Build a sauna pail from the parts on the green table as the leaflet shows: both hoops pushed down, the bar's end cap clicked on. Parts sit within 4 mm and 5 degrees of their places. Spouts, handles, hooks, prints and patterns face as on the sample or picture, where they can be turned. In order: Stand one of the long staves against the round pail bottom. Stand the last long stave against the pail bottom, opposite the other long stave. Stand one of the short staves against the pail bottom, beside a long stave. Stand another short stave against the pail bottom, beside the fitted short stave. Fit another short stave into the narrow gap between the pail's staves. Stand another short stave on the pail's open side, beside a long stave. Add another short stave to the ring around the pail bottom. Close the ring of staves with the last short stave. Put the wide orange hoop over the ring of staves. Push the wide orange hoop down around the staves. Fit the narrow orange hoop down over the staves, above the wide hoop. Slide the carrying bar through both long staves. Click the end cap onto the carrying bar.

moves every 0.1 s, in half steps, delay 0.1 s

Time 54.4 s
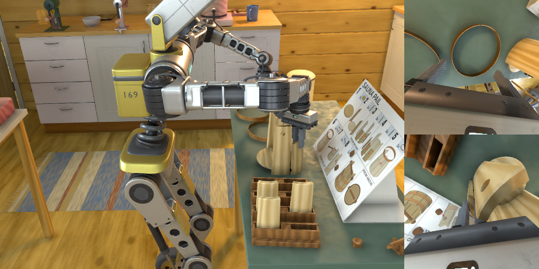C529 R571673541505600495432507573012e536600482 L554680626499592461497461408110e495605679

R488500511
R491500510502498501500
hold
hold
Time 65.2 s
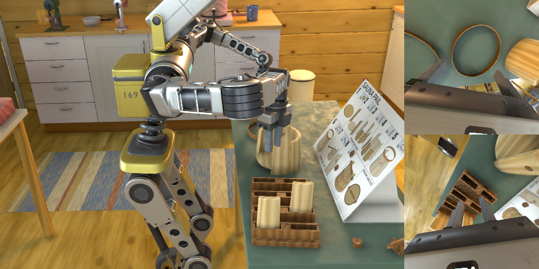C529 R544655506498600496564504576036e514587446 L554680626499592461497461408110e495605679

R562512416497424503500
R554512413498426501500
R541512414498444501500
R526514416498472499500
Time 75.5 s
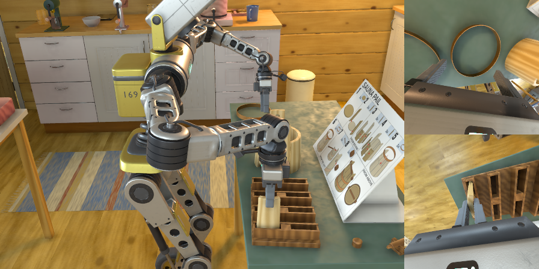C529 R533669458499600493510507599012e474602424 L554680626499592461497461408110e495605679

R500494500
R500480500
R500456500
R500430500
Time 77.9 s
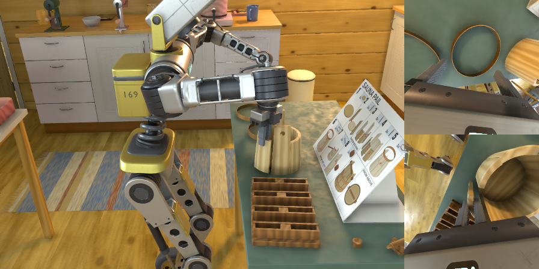C529 R541669539495600495573507568012e532590475 L554680626499592461497461408110e495605679

R502516507
hold
hold
hold
R505502504
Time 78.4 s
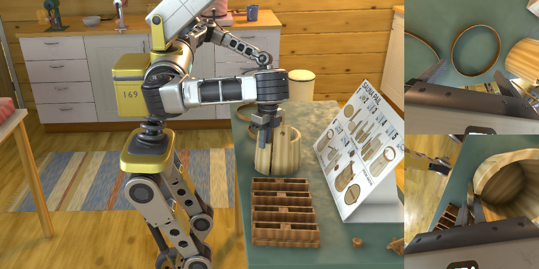C529 R541673542495600495573507568012e534593477 L554680626499592461497461408110e495605679

R512502510
R512502510
R510502509
hold
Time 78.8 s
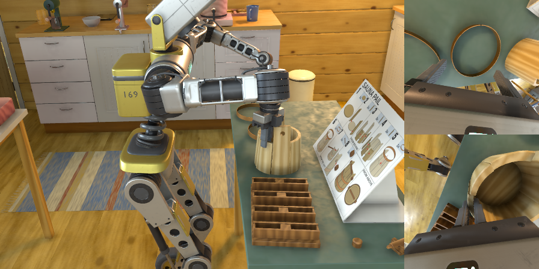C529 R543673543495600495573507568012e534593479 L554680626499592461497461408110e495605679

hold
hold
R500500500500500500500
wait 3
R500500500500500500520 L503502488502498501500
R500498500 L507506475504496501460
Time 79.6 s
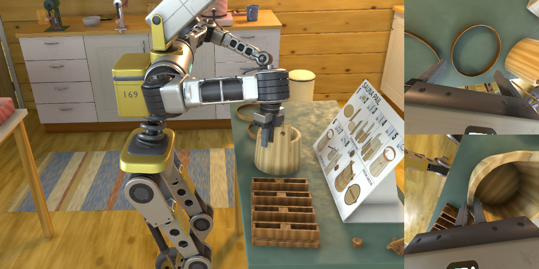C529 R544673544494600495573507568012e534593480 L554680626499592461497461408110e495605679

R502488501 L513514454513486504460
R502474501501502498500 L519520435523474507460
R499450502501512496500 L524524417527468506460
R492430506499528496540 L527524412528468504500
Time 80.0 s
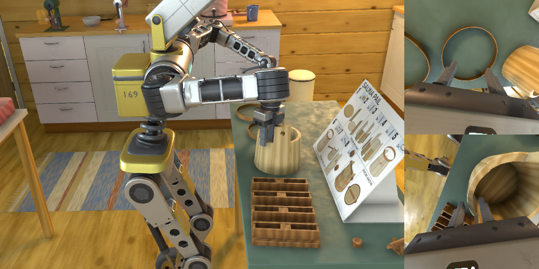C529 R544670544495600495573507568032e534592479 L557683617500595470507470405065e504605675

R470428518500546492540 L528524416528466504500e602494421
R441438531503560490540 L525522426525468501500e590494418
R421454538503566488538 L519516447516478501500
R412466537505564491500 L511510468508488500500
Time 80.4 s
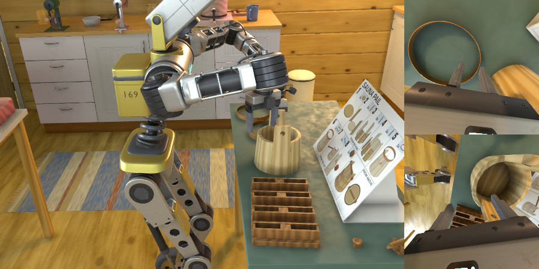C529 R538656548499600497591502542102e532582480 L562688599502599490530490405034e524603659

R415476536505558491500e488452542 L504504487
R425480530504550493500e487456544 L502500494
R446482522503532497500e491470533
R469484514e493482517
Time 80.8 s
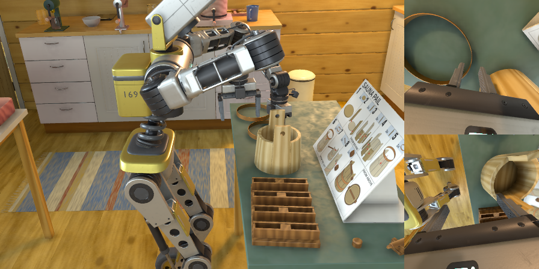C529 R522651554505600499600495506110e530572489 L564689595502600494535494406034e528604654

R486492506e498494508
hold
hold
R502500501
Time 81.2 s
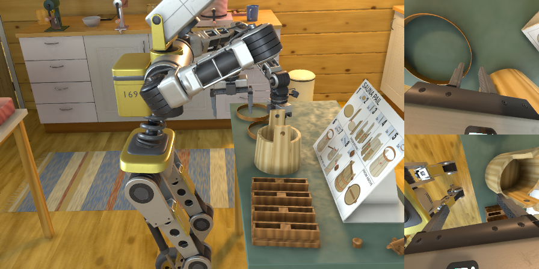C529 R516648557506600499600494496110e529570491 L564689595502600494535493406034e528604654

hold
hold
L500508500
L500516500
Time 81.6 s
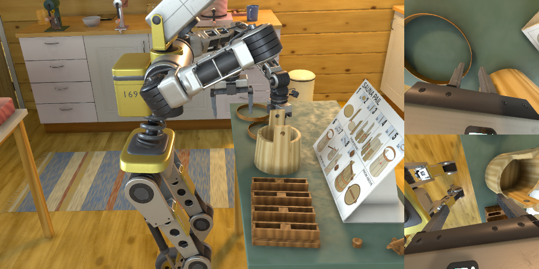C529 R516648557506600499600494496110e529570491 L564689595502600494535493406034e528604654

L500528500
L500534500
L498532499
L498522499
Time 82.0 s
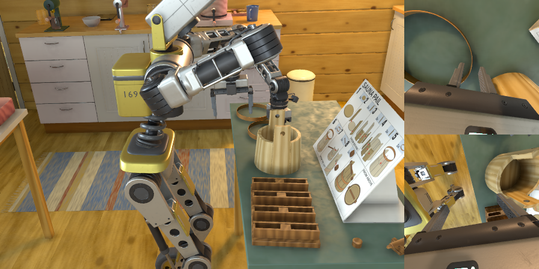C529 R516648557506600499600494496110e529570491 L564695595502600494535493406034e529606653

L500510500
L500502500500500500466
L500500500
hold
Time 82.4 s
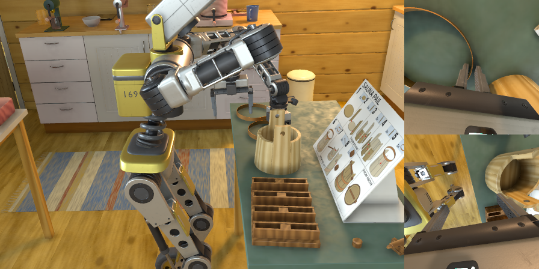C529 R516648557506600499600494496110e529570491 L564697595502600494535493406002e529608653

hold
L500498500
L500486500
L500468500500498500500
L500440500500486500500
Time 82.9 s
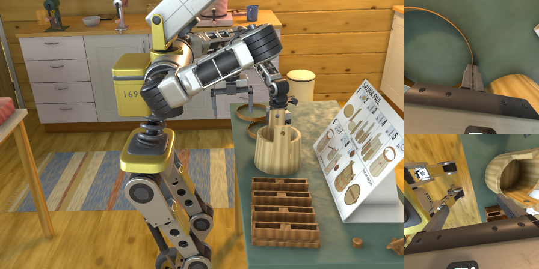C529 R516648557506600499600494496110e529570491 L564696595502600494535493406001e529608653

L502416501500470500500e487456515
L502398501502460501500e488446511
L500390500501456502500
L501388498501452502500
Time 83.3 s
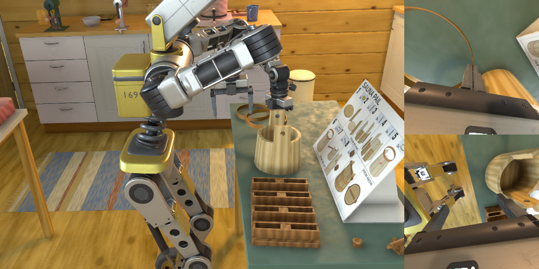C529 R516648557506600499600494496110e529570491 L564680595504600494551493414001e527599656

L504390493502448501500
L511394476500448500500
L517404457500448500500
L527432433500450500500e535456437
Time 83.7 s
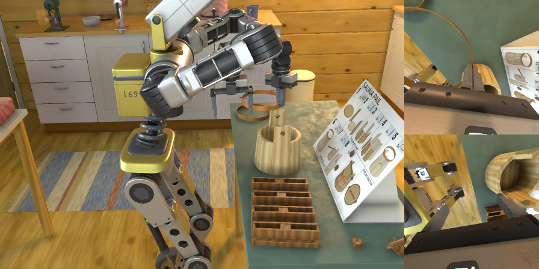C529 R516648557506600499600494496110e529570491 L564659594505600496576494435001e525590656

L538462411500452500500
R500500500 L543486400500454500500
L544500398500454500500
L538506403500458500500
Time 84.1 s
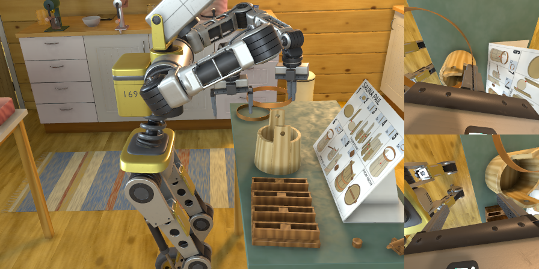C529 R516648557506600499600494496110e529570491 L572646576506600498595494471001e534583639

L530506411499464498500
L513504433499478498500
L501500459
L497498482
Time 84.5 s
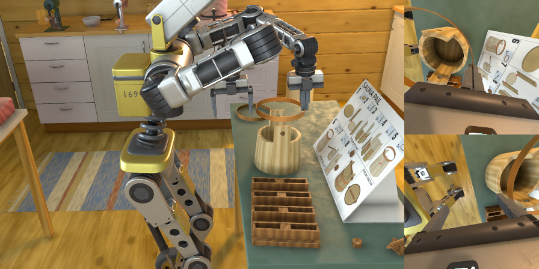C529 R516648557506600499600494496110e529570491 L578647557507600500600493496001e540583620

L499500496
hold
hold
R510504501 L500504500
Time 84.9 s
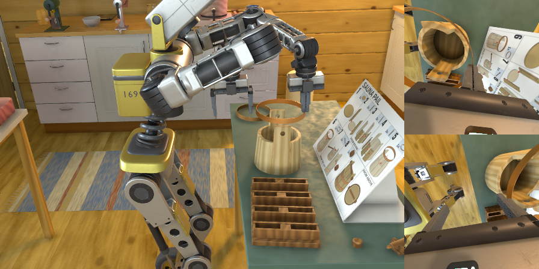C529 R516648557506600499600494496110e529570491 L577647555507600500600493496001e540583618

R520508502 L498508499
R523512500 L496514499
R519516499 L494520500
R513520499 L489526501
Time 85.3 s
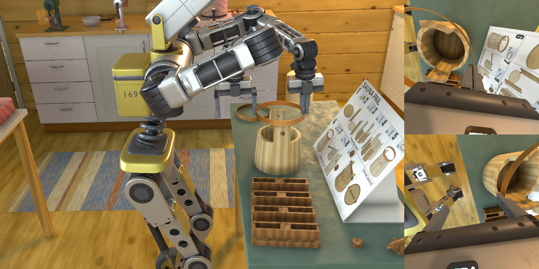C529 R519650557506600499600494496110e530571491 L577649555507600500600493496001e540584619

R513522499 L485532500
R515526500 L484536499
R515528500 L482538499499502504510
R515530500 L478538498
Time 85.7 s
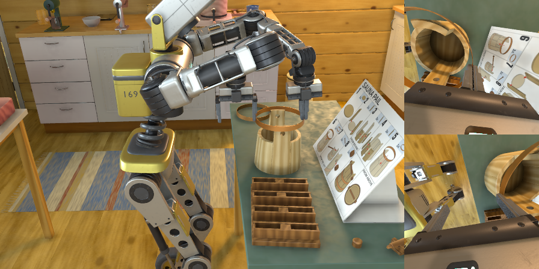C529 R519656557503600499600497497108e531574491 L577655555509600499600491497001e541586619

R511530499 L479538500501502504509
R513528499 L477536500
R510526501 L479532500501500502507
R513520499 L480526498
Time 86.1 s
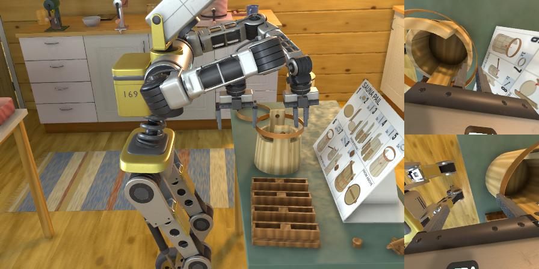C529 R520662557504600500600496497109e533578493 L574662555508600499600492496028e542589620

R511514499 L485518500
R513506499 L485512500501502504500
hold
hold
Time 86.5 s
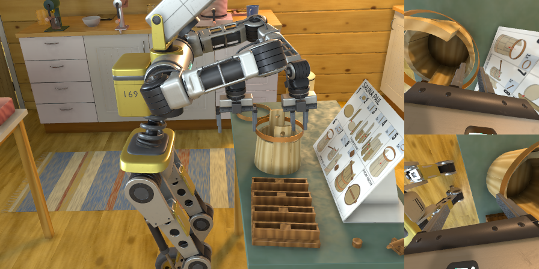C529 R520665557504600500600496497109e533580494 L574665555509600499600491497028e542591620

R513506499 L488510499500502506500
R513514499 L488520499502502509500
R513528499 L488534499501502511500
R513540499 L488546499501502513500
R513550499 L488556499501502511500
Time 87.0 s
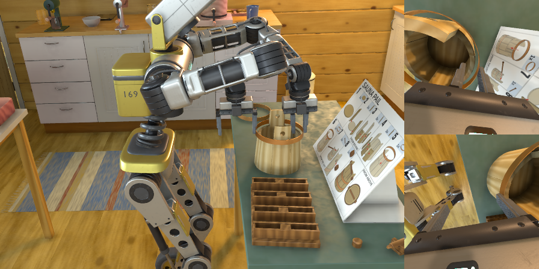C529 R520668557504600500600496497109e534582495 L574668555507600499600493496028e542593619

R513558499e507524521 L488564499
R513558499 L488564499500500506500
R513554499 L488558499e504528485
R513544499 L488548499
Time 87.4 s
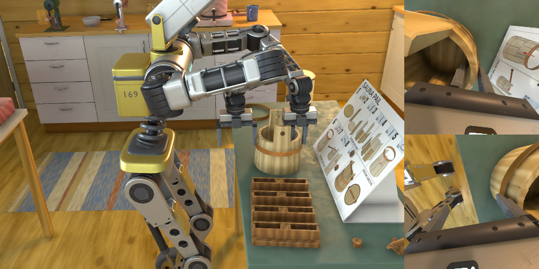C529 R520680557504600500600496497109e536588498 L574680555503600499600497497028e543600617

R511534499 L488538499
R508520500 L492526500
R506506502 L496512501
R502500499 L498504499
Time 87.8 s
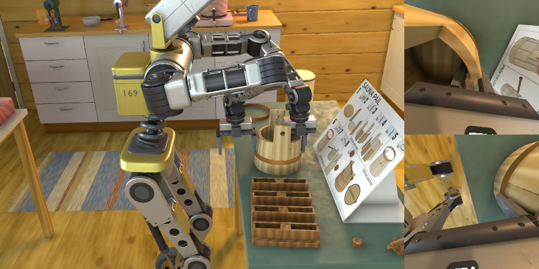C529 R520688557504600500600496497109e537592501 L574687555503600499600497497028e544604615

R500498500501500496500 L500500500
R498490499 L502490499
R498480499 L502478499
R500478500 L500472500
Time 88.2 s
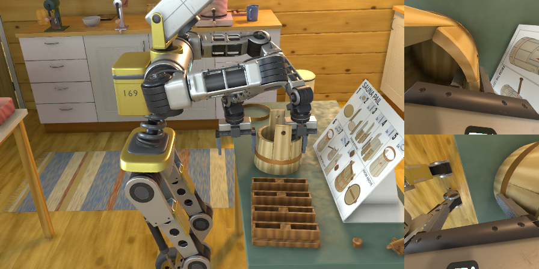C529 R519687557506600500600494496110e537592501 L574687555501600499600499496027e544604615

R500482500 L499478502
R500490500 L499488502
L500496500
hold
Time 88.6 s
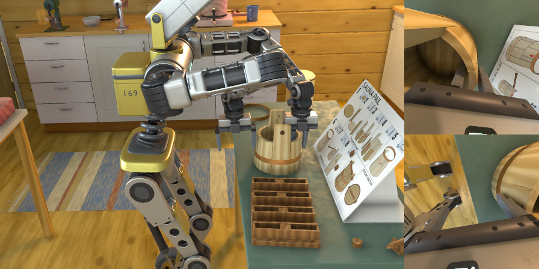C529 R519683557506600500600494496110e536589500 L574683555501600499600499496027e543601615

hold
R504510501499500498500 L498510501
R508520502 L495518503501500498500
R506522502501500498500 L495520503
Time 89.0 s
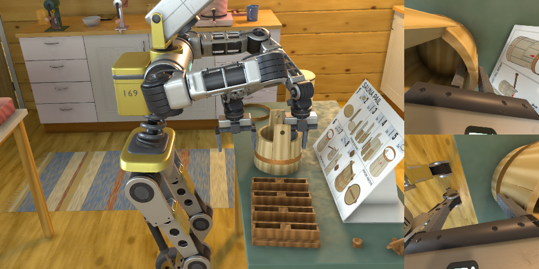C529 R520685557507600499600493496110e536590500 L574684555501600499600499496027e544602615

R502518501501500498500 L498516501
R500516500 L498516499
R500520500 L498520499
R501524498 L498522501
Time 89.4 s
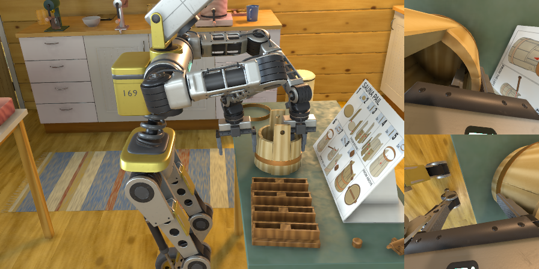C529 R520688557509600500600491496110e537592502 L574686555503600499600497496027e544603615

R502524499 L499522502
hold
hold
hold
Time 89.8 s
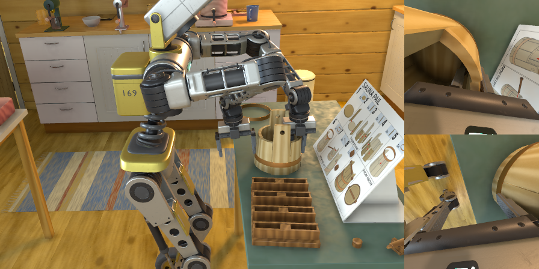C529 R520689558511599499599489496110e537593503 L574687555503600499600497496027e544604615

hold
R502516499 L499518504
R502518499 L499520504
R502520499 L499522504
hold
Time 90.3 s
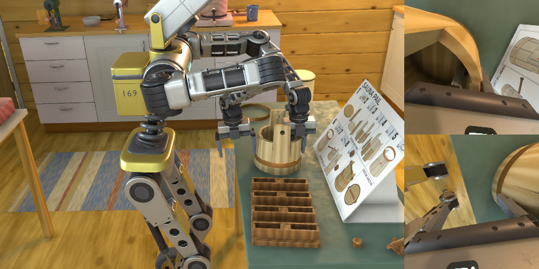C529 R520689558512599499599488496110e537593503 L574688555504600499600496496027e544604615

hold
R502518499 L497520503
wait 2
R501506498 L499506504
R496492499 L499490504
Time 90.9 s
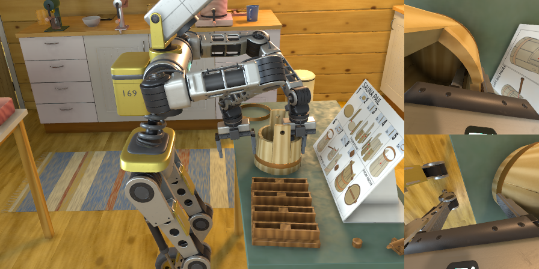C529 R520690557512599499599488496110e537594504 L574688555504600499600496496027e544604615

R490464499 L499456504
R482434499 L500420500
R482412499501500504500 L500400500
R487404501e486440475 L501400504502502501500
